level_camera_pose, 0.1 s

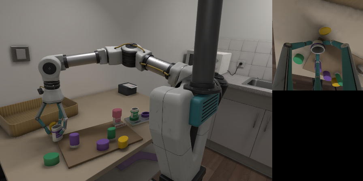R -332 438 666, 0 100 0, 84 0 55, 44, tips 0 -29 199, 24 14 199, -24 14 199. Camera 497, 2 32 95, 100 -6 0
R417609416500600500584500555044t500500500i500500500m500500500

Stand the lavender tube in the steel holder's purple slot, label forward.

R417610417500600500584500555036t500504500i497498500m503498500
